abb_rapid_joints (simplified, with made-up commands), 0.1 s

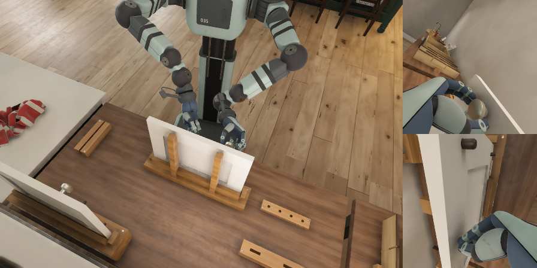R joints 100 14 69 86 29 20 123, 645 63 293, 82 57 -1, -1 -1 -100, 0, tips 11 34 104, 19 39 104, 5 41 105, -9 35 51. L joints 89 29 57 94 2 92 38, 655 187 286, 98 -17 0, -17 -98 6, 37, tips 13 -15 105, 20 -64 105, 6 -64 106, -8 -34 55. Torso joints 815. Base. Camera 1141 186 1007, -57 -12 -81, -25 97 4
T_ROB_R: MoveAbsJ [99.9,14.0,69.0,85.5,29.3,20.3,122.7], v10, fine, tool0;
T_ROB_R: g_MoveTo 0.0;
T_ROB_R: Set_thumb [11.4,33.7,104.0];
T_ROB_R: Set_index [19.5,38.6,104.3];
T_ROB_R: Set_middle [4.6,41.1,104.7];
T_ROB_R: Set_ring [-8.6,35.0,51.1];
T_ROB_L: MoveAbsJ [89.1,28.5,56.7,94.2,2.0,92.4,38.4], v10, fine, tool0;
T_ROB_L: g_MoveTo 37.0;
T_ROB_L: Set_thumb [13.0,-14.7,104.5];
T_ROB_L: Set_index [19.7,-64.5,105.5];
T_ROB_L: Set_middle [5.5,-64.1,105.7];
T_ROB_L: Set_ring [-8.1,-33.6,55.2];
Set_torso [815.4];
Set_base [0.0,0.0,0.0];

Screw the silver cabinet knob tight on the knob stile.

T_ROB_R: MoveAbsJ [99.9,14.0,68.9,85.2,29.2,20.1,122.5], v20, fine, tool0;
T_ROB_R: Set_thumb [11.7,36.8,103.0];
T_ROB_R: Set_index [20.2,40.8,104.3];
T_ROB_R: Set_middle [5.3,39.3,104.5];
T_ROB_R: Set_ring [-8.5,35.0,51.2];
T_ROB_L: MoveAbsJ [89.0,28.5,56.8,94.1,2.0,92.4,38.3], v10, fine, tool0;
T_ROB_L: g_MoveTo 35.2;
T_ROB_L: Set_thumb [13.0,-16.3,104.5];
T_ROB_L: Set_index [19.7,-62.5,105.5];
T_ROB_L: Set_middle [5.5,-62.0,105.7];
Set_base [0.1,0.2,0.0];
